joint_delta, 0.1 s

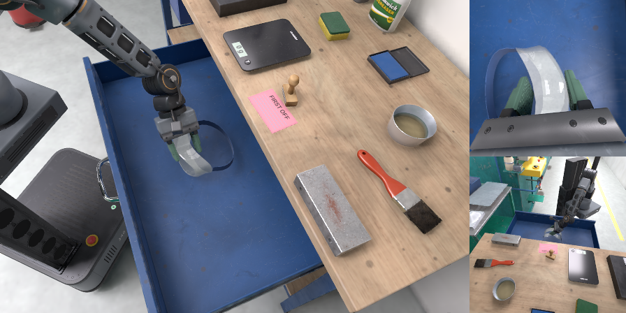R joints 69 40 102 -67 37 117, 152 -521 81, -41 -48 -78, -76 65 0, 51. Torso joints 439. Camera -217 -770 793, 49 15 -86, 38 -93 5

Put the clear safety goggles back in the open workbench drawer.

R500512498488495516497
